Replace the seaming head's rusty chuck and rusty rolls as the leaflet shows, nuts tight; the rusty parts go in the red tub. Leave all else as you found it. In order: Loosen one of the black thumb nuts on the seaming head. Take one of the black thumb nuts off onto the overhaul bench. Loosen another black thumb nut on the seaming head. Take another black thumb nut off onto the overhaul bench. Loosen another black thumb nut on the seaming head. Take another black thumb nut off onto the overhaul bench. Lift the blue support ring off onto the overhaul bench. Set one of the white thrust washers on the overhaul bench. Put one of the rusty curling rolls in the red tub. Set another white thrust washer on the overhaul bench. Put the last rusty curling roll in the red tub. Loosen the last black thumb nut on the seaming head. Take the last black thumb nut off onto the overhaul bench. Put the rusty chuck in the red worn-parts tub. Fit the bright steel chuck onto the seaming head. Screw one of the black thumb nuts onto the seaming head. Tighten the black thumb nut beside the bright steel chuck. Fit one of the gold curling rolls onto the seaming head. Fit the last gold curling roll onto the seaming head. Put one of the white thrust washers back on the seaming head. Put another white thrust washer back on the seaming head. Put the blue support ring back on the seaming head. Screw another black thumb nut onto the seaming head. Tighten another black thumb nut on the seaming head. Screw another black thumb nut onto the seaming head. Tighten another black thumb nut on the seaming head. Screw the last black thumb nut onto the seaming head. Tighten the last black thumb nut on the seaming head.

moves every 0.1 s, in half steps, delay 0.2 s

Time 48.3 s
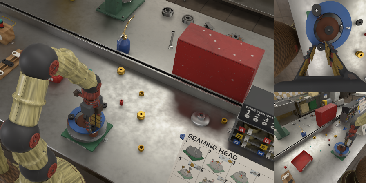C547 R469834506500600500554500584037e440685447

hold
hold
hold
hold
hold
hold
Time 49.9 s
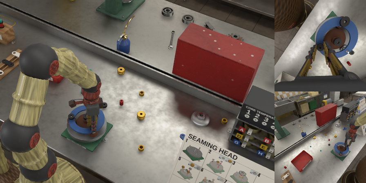C547 R470834507500600500455500590027e440685447

R500498496502378501500
R500498496502378501500
R499498497502380501500
R499498497502380501500
R499498497500380500500
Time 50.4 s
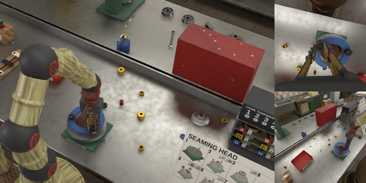C547 R470834506500600500401500516027e440685446

R499498497500378500500
R499498497500378500500
R499498497500378500500
R499498497500380500500
R497498497500380500500
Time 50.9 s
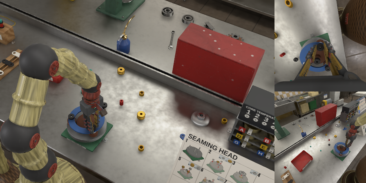C547 R470834506500600500445500417027e440685446

R497498497500378500500
R497498497500378500500
R498498495502378501500
R498498495502380501500
R498498495500404500500
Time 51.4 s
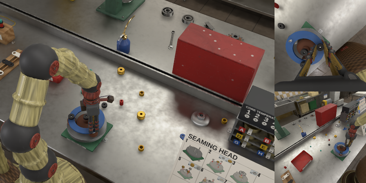C547 R470834507500600500535500406027e440685446

R498498495500448500500
hold
hold
hold
R498500495499500502510
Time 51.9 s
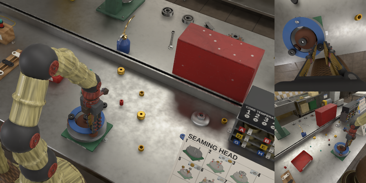C547 R470834507501600500578500438027e440685446

Re509492514
hold
hold
hold
R501496498502502501500
hold
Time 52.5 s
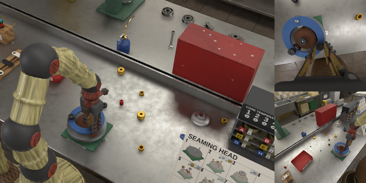C547 R469834506500600500579500438037e441684447

hold
R501498498500526500500
R499498497500570500500
R499498497500604500500
R500496496500618500500
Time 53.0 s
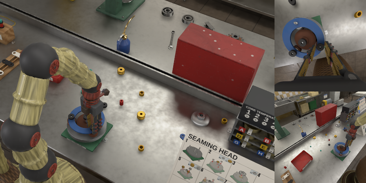C547 R470834506500600500571500429037e441684447

R501496496500622500500
R501496496500622500500
R501498498500620500500
R501498498500620500500
R499498497500622500500
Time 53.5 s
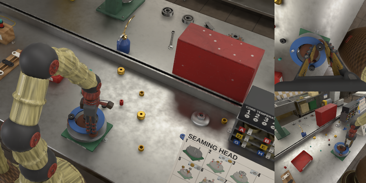C547 R470834506500600500467500406037e440684447

R499496497499622502500
R499496497499620502500
R501496498500620500500
R501498496500622500500
R500498496500622500500
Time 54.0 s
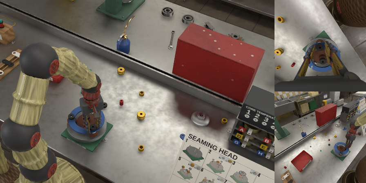C547 R469834506500600500404500471037e441684447

R500496496499622502500
R499496497500620500500
R501496498500620500500
R501498498500620500500
R501498498499622502500
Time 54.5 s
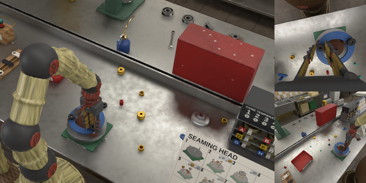C547 R469834506500600500435500576037e440684447

R499498497500622500500
R500496496500620500500
R500496496500620500500
R501496498500596500500
R501498498500552500500
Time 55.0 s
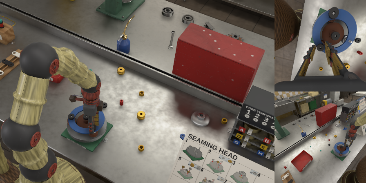C547 R469834506500600500523500597037e440684447

hold
hold
hold
R499496497500500500483
hold
hold
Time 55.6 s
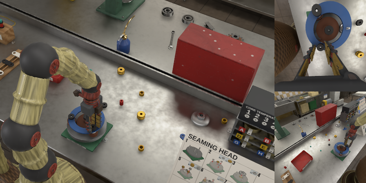C547 R470834506500600500554500584037e441684447

hold
hold
hold
hold
hold
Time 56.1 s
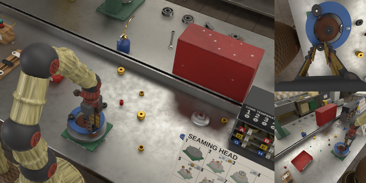C547 R470834507500600500554500584028e441684447

hold
R500498496500500500492
R500498496502492501500
R500498496502454501500
R500498496500410500500
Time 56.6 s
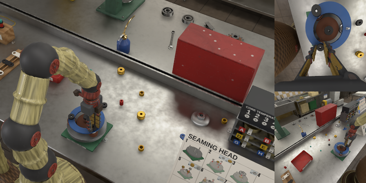C547 R469834507500600500554500584027e441684447

R500498496500384500500
R500498496502378501500
R500498496502378501500
R500498496502378501500
R500498496500380500500
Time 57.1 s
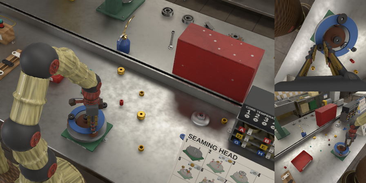C547 R470834506500600500465500594027e441684447

R499498497500380500500
R499498497502378501500
R499498497502378501500
R499498497500378500500
R499498497500380500500
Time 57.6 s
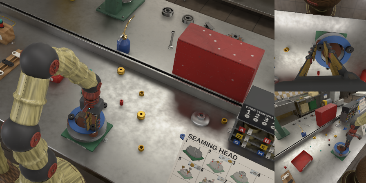C547 R470834506500600500401500516027e440684447

R499498497500380500500
R499498497500380500500
R497498497500378500500
R497498497502378501500
R497498497502378501500
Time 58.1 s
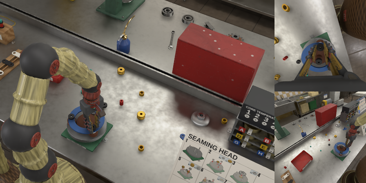C547 R470834506500600500436500423027e440684447

R497498497500380500500
R497498497500380500500
R498498495502378501500
R498498495502378501500
R498498495500386500500
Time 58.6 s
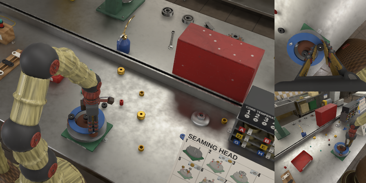C547 R470834507500600500535500406027e440684447

R498498495500426500500
hold
R498498495500494500500
hold
hold
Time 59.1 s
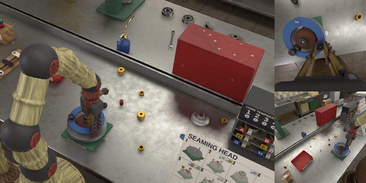C547 R470834507500600500578500438027e440684447

R498498495499502502510
hold
hold
hold
R500498496
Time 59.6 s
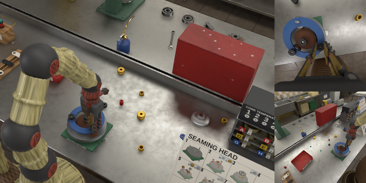C547 R470834507500600500579500438031e440684447

hold
R501498498500526500500
R501498498500570500500
R501496498500606500500
R501496498500620500500
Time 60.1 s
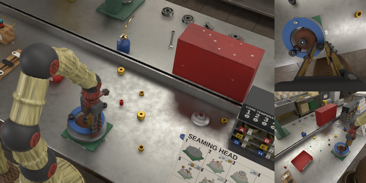C547 R469834506500600500565500424037e441684447

R499496497500620500500
R500498496500620500500
R500498496500620500500
R501498496500622500500
R501496498500622500500
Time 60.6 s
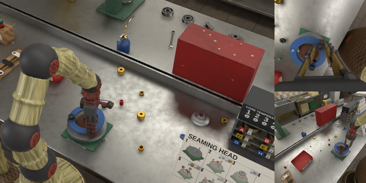C547 R469834506500600500477500403037e440684447

R501496498500622500500
R499496497498620499500
R499498497500620500500
R501498498500620500500
R501498496499622502500
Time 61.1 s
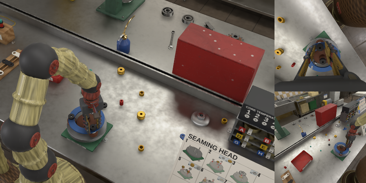C547 R469834506500600500404500471037e440684447

R501496496499622502500
R499496497500622500500
R499496497500620500500
R499498497500620500500
R501498496500622500500
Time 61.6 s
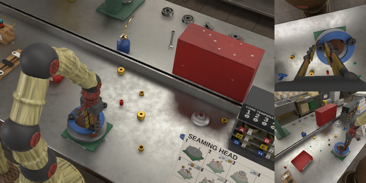C547 R469834506500600500435500576037e440684447

R501498496500622500500
R499496497500620500500
R499496497500620500500
R499496497500596500500
R501498498500552500500
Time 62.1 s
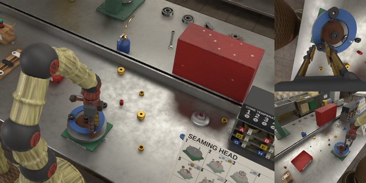C547 R469834506500600500533500594037e440684447

Re505494509
hold
R500496496
R500496496502500501482
hold
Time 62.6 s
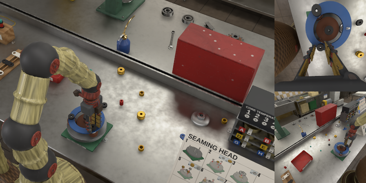C547 R470834506500600500554500584037e441684448

R501498498500500500500
hold
hold
hold
hold
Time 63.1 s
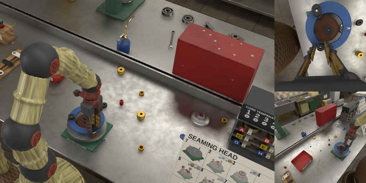C547 R470834507500600500554500584028e441684448

hold
hold
hold
R500496496500492500500
R500496496502454501500
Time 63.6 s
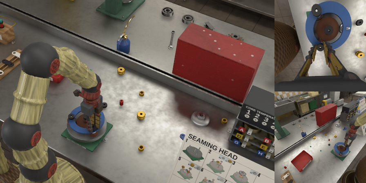C547 R470834506500600500554500584027e441684448

R500494496502410501500
R499494497502384501500
R499494497503378499500
R499494497502380501500
R499494497502380501500
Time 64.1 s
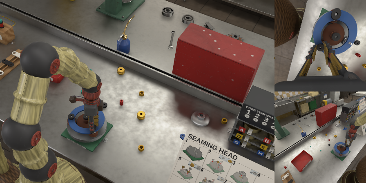C547 R470834506500600500496500600027e441684447

R499494497502380501500
R499492497502378501500
R499492497502378501500
R497492497502378501500
R497492497500380500500
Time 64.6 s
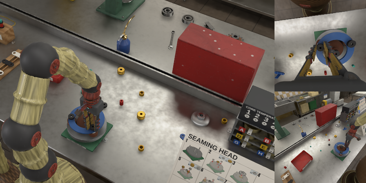C547 R470834506500600500411500546027e441684447

R497492497500380500500
R497492497500380500500
R498492495500378500500
R498490495500378500500
R498490495500378500500
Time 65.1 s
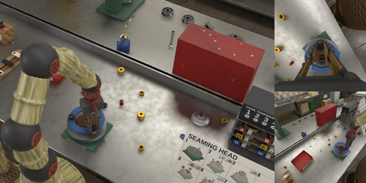C547 R470834507500600500422500438027e440684447

R498490495500380500500
R498490495500380500500
R498490495500380500500
R498490495500378500500
R500490496500378500500
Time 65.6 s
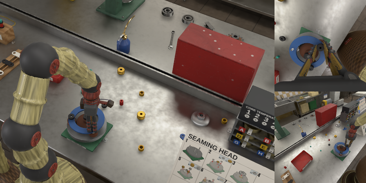C547 R470834507500600500504500400027e440684447

R500494496500386500500
R500496496499426502500
hold
hold
R500498496500500500500
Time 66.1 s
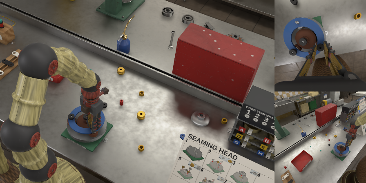C547 R470833507500600500578500438027e440684446

hold
R500488496500504500500
R501470496500512500500
R509456493500534500500
R525454486500562500500
R544468476499584502500
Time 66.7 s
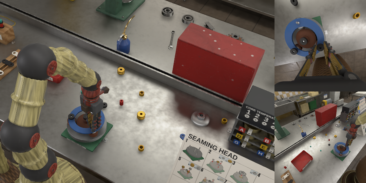C547 R470828506500600501572500430027e438682443

R563482471500596500500
R573494467498598499500
R577498464498600499500
R575502463498598499500
R570506463498598499500
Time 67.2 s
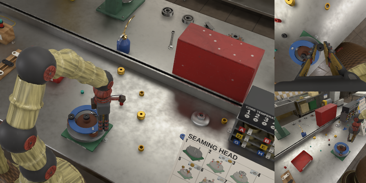C547 R485824500499600501500501400027e441682440

R559518470496598499500
R541536478496600499500
R525556486499600497500
R509572493499598497500
R500580496499598497500
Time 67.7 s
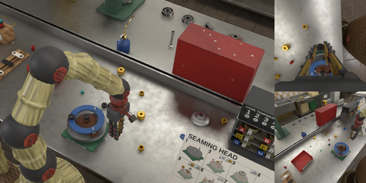C547 R498831494499600500424499435027e450684445

R497584497501598498500
R497578497501594498500
R499570497500586500500
R499554497500566500500
R497540497502542501500
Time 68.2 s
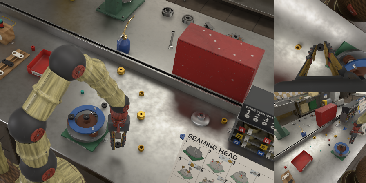C547 R499851494500600500401500511027e461693456

R499526497503522499500
R500518496
R499512497
R501504498
hold
